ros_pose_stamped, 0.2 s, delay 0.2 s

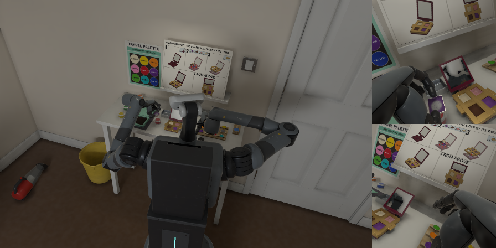R 509 -21 124, 39 32 -87, 92 -5 39, 96, tips 17 -13 122, 29 106 124, 6 107 124, -18 107 121. L 602 249 82, 4 -43 -90, -96 25 -16, 13, tips 17 -25 108, 26 -65 109, 6 -44 69, -13 -41 60. Base. Camera -677 -51 1021, 79 7 -61, 13 -99 6
right_pose: {position: {x: 0.5086, y: -0.0212, z: 0.1243}, orientation: {x: 0.677, y: 0.689, z: 0.258, w: 0.027}}
right_gripper: {position: 0.0960}
right_thumb: {thumb_x: 0.0168, thumb_y: -0.0131, thumb_z: 0.1215}
right_index: {index_x: 0.0291, index_y: 0.1059, index_z: 0.1235}
right_middle: {middle_x: 0.0056, middle_y: 0.1070, middle_z: 0.1245}
right_ring: {ring_x: -0.0180, ring_y: 0.1068, ring_z: 0.1208}
left_pose: {position: {x: 0.6023, y: 0.2492, z: 0.0824}, orientation: {x: 0.584, y: -0.781, z: 0.191, w: 0.116}}
left_gripper: {position: 0.0127}
left_thumb: {thumb_x: 0.0171, thumb_y: -0.0255, thumb_z: 0.1082}
left_index: {index_x: 0.0256, index_y: -0.0654, index_z: 0.1089}
left_middle: {middle_x: 0.0056, middle_y: -0.0440, middle_z: 0.0686}
left_ring: {ring_x: -0.0133, ring_y: -0.0411, ring_z: 0.0604}
base: {forward: 0.0000, left: 0.0000, turn_left: 0.000}

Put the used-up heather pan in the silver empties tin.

right_pose: {position: {x: 0.5085, y: -0.0212, z: 0.1243}, orientation: {x: 0.677, y: 0.689, z: 0.258, w: 0.026}}
right_thumb: {thumb_x: 0.0167, thumb_y: -0.0133, thumb_z: 0.1214}
right_index: {index_x: 0.0295, index_y: 0.1060, index_z: 0.1235}
right_middle: {middle_x: 0.0056, middle_y: 0.1067, middle_z: 0.1244}
right_ring: {ring_x: -0.0182, ring_y: 0.1069, ring_z: 0.1207}
left_pose: {position: {x: 0.6271, y: 0.2416, z: 0.0772}, orientation: {x: 0.592, y: -0.775, z: 0.165, w: 0.150}}
left_gripper: {position: 0.0089}
left_thumb: {thumb_x: 0.0175, thumb_y: -0.0284, thumb_z: 0.1071}
left_index: {index_x: 0.0257, index_y: -0.0622, index_z: 0.1077}
left_middle: {middle_x: 0.0056, middle_y: -0.0440, middle_z: 0.0687}
left_ring: {ring_x: -0.0134, ring_y: -0.0410, ring_z: 0.0605}
